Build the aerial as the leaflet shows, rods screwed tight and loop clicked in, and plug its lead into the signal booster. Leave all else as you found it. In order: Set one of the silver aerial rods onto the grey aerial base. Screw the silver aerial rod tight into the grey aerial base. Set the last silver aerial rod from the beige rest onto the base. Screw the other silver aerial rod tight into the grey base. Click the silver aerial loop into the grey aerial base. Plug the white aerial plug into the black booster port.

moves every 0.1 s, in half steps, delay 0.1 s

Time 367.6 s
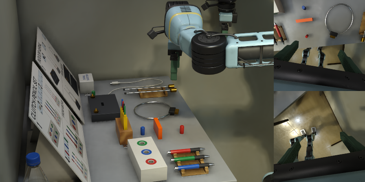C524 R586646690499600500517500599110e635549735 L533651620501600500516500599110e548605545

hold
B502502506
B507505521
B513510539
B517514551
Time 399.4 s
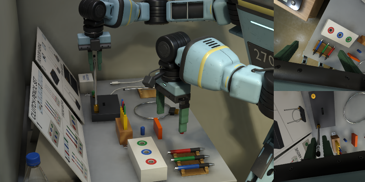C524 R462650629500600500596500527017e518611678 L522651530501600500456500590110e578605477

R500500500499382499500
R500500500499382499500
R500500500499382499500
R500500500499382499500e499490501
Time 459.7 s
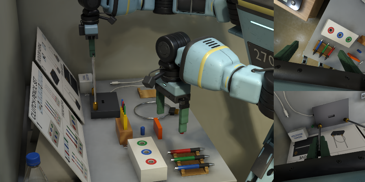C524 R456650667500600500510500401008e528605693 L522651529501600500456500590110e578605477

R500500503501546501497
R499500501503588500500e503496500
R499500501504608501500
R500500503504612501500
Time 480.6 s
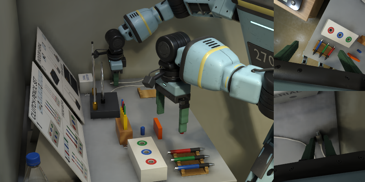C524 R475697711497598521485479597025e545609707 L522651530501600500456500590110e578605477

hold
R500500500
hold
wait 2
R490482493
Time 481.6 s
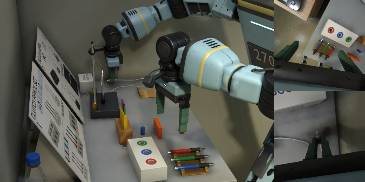C524 R471692708497598521484479597013e544611706 L522651530500600500456500590110e578605477

R452500464501498501500
R469500478
R489498492
hold
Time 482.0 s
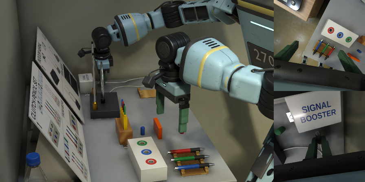C524 R462692701497598521483479596013e537619699 L522651529501600500456500590110e578605477

hold
hold
hold
R490504507
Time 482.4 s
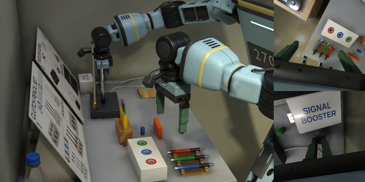C524 R462692701496598521483479596013e537619699 L522651530501600500456500590110e578605477

R482506513
R486504509
hold
hold
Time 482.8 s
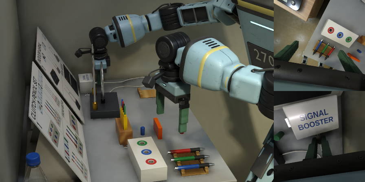C524 R459693703496598521484479596013e536620697 L522651530501600500456500590110e578605477

hold
R500500500
R496500499
R491498497
R487498496
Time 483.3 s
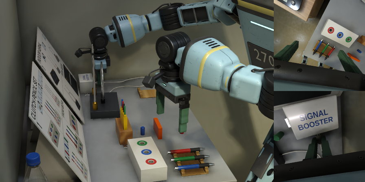C524 R459693703496598521484479596013e535621696 L522651530501600500456500590110e578605477

R487498496
R487498499
R486498497
R482498496
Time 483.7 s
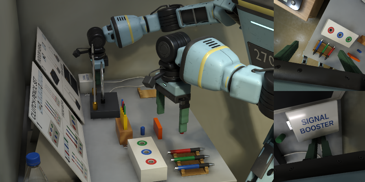C524 R458693702498598521483479596013e533622694 L522651530500600500456500590110e578605477

R479498496501498504500
R476500496
R476498496
R476498496
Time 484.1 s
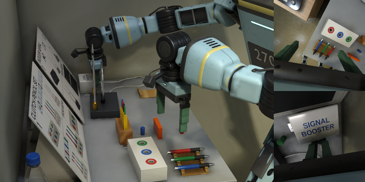C524 R456693702499598522483478596013e532623691 L523651530500600500456500590110e578605477

R473498496
R473500496
R499504501500500500500
hold
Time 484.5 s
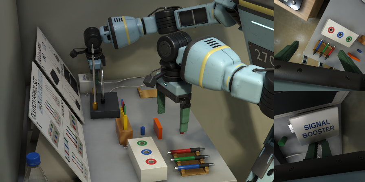C524 R455692702499598522483478596012e530623690 L523651529500600500456500590110e578605477

hold
hold
hold
hold
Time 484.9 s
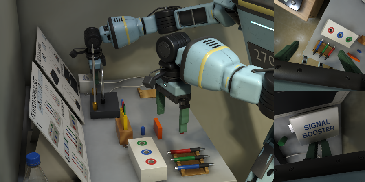C524 R455692702499598522483478596012e531623690 L523651529500600500456500590110e578605477

R500504500
R503504500
R504504501
hold
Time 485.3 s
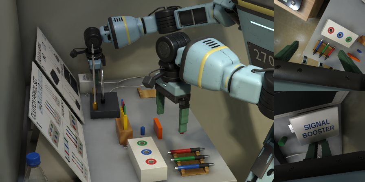C524 R455692702499598522483478596012e531623691 L522651529501600500456500590110e578605477

hold
R500500500500500500500
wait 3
R501500501500500500520
hold
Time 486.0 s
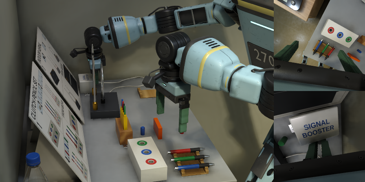C524 R455692702499598522483479596013e531623691 L522651530501600500456500590110e578605477

R500500500
hold
R503490497501500499500
R508464494
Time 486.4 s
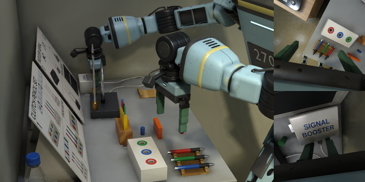C524 R456692702499598522483479596032e531623691 L522651530501600500456500590110e578605477

R521440493499500499518
R547424492
R568418494
R578414495
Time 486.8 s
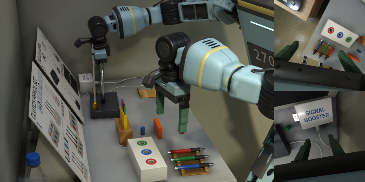C524 R462678700499598522483478596050e536616699 L522651530501600500456500590110e578605477

R571426497499502499500
R540460497
hold
hold
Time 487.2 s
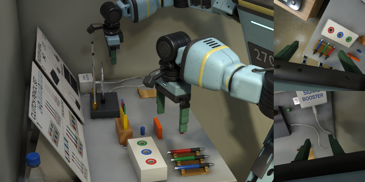C524 R474666699499598522483478596050e547600709 L523651529500600500456500590110e578605477

R500500500
hold
hold
hold
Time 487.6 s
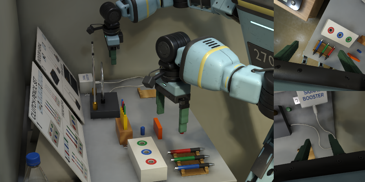C524 R474666699499598521483479596050e547600709 L522651530501600500456500590110e578605477

hold
hold
hold
hold
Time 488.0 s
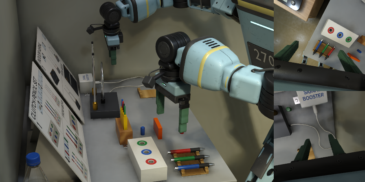C524 R474666699499598521483479596050e547600709 L522651530501600500456500590110e578605477

hold
hold
hold
hold
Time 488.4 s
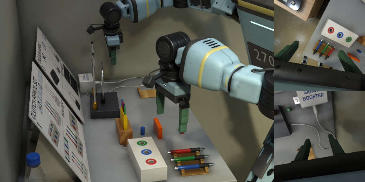C524 R474666699499598521483479596050e547600709 L522651530501600500456500590110e578605477

done
